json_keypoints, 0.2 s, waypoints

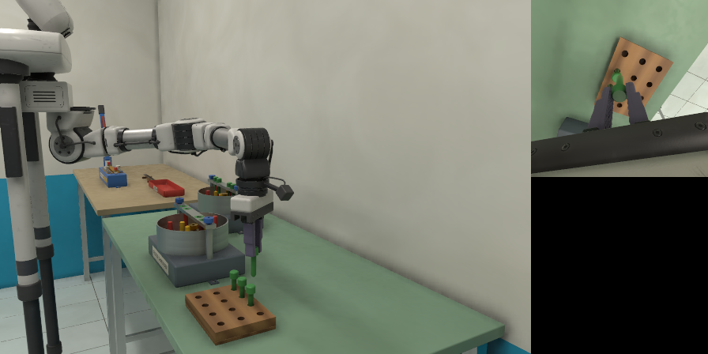R 608 -544 983, 1 -1 -100, -72 -69 0, 20. Base. Camera 322 -1365 1290, 35 92 -17, 94 -35 1
{"arm": {"points": [606.7, -542.2, 1103.0, 622.2, -529.8, 983.0, 593.7, -557.3, 983.0]}, "base": [0.0, 0.0, 0.000]}

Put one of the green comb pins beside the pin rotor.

{"arm": {"points": [601.1, -499.5, 1135.0, 612.2, -490.5, 1014.9, 590.3, -510.9, 1015.1]}, "base": [-0.1, 0.0, 0.000]}
